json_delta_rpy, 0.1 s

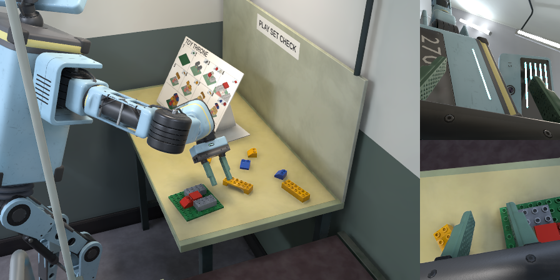R 310 -580 83, -21 -68 -70, -96 29 0, 44. L 233 109 240, -4 -82 57, 63 42 65, 110. Base. Camera -590 -1353 987, 62 57 -54, 67 -74 0

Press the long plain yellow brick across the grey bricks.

{"right": {"position": {"x": 17.6, "y": -14.7, "z": 0.3}, "rotation": {"roll": -0.1, "pitch": -0.1, "yaw": 0.6}}}
